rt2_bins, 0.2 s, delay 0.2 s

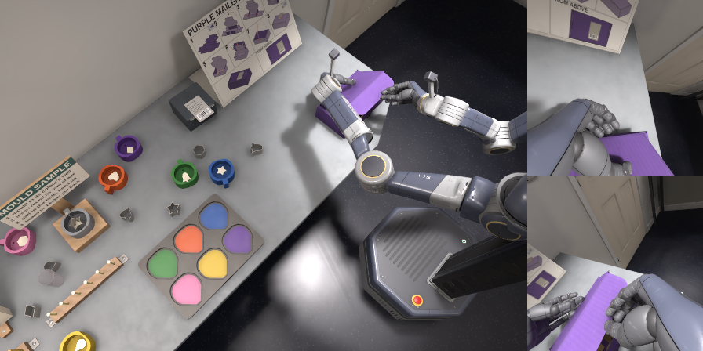R 511 -21 156, 71 40 -58, 30 -92 -26, 3, tips 15 38 124, 22 56 125, 4 56 125, -13 57 121, -28 59 109. L 661 -17 101, -31 -82 -49, -85 0 53, 50, tips 15 -14 124, 21 -79 125, 4 -80 125, -12 -80 121, -27 -82 109. Base. Camera 279 775 1183, 28 -29 -92, -71 -70 1

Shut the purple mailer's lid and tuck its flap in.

0 131 129 116 129 124 128 241 128 128 128 127 129 128 128 128 128 128 128 128 128 128 128 128 128 126 129 126 128 122 128 128 128 128 128 128 128 128 128 128 128 128 127 128 129 128 128 128
